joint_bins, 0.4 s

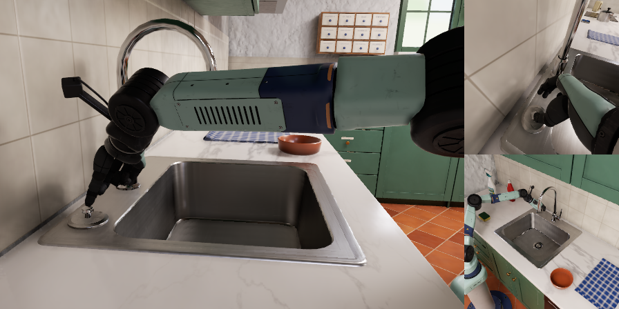R joints 143 -61 113 62 25 47 87, 778 -8 960, 50 8 -86, 15 -99 -1, 40, tips 9 19 125, 23 74 125, 6 74 125, -10 40 66, -21 39 60. Camera 483 562 1187, 8 -96 -25, -100 -9 2

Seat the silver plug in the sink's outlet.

123 122 131 131 125 124 137 105 133 129 128 128 128 128 128 128 128 128 128 128 128 128 128
